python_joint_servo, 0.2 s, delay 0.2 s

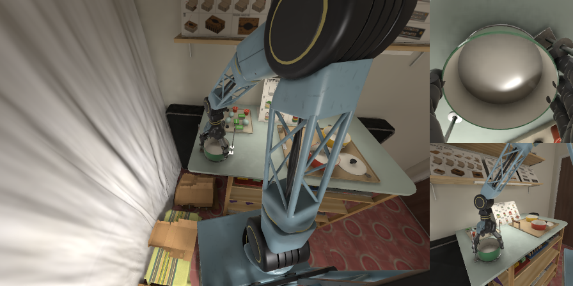R joints -1 14 11 125 -4 41 -18, 553 92 68, 1 0 -100, 84 54 1, 145, tips 0 -86 176, 30 75 179, 0 82 178, -30 80 178. Torso joints 471. Base. Camera 18 189 696, 66 -12 -74, -18 -98 0
arm.servo_j([-0.011, 0.243, 0.194, 2.178, -0.074, 0.717, -0.315])
arm.gripper.move(0.145)
arm.move_thumb(0.000, -0.086, 0.176)
arm.move_index(0.030, 0.075, 0.179)
arm.move_middle(0.000, 0.082, 0.178)
arm.move_ring(-0.030, 0.080, 0.178)
torso.move(0.471)
base.move(0.000, 0.000, 0.000)

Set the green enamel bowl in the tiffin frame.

arm.servo_j([-0.012, 0.242, 0.194, 2.179, -0.075, 0.715, -0.314])
arm.gripper.move(0.149)
arm.move_thumb(0.000, -0.089, 0.176)
arm.move_index(0.030, 0.078, 0.179)
arm.move_middle(0.000, 0.084, 0.178)
arm.move_ring(-0.030, 0.082, 0.178)
